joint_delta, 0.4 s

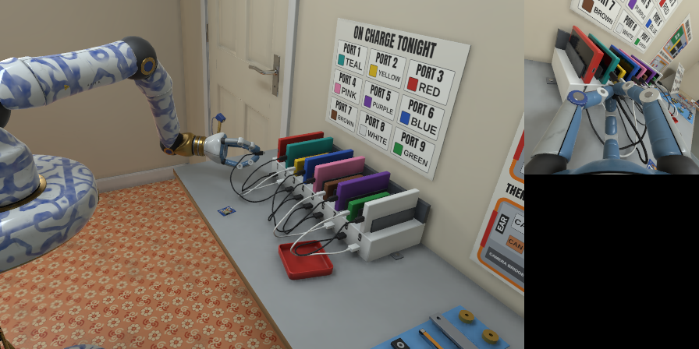R joints -25 79 14 80 -119 92 -114, 668 129 886, 80 -59 -1, -59 -80 -2, 4, tips 0 -5 145, 11 4 146, -13 6 145. Torso joints 578. Base. Camera 198 -784 1367, 42 77 -47, 89 -46 4

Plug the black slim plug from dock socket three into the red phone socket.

R499537477409490456452496t500503498i487496493m513496493
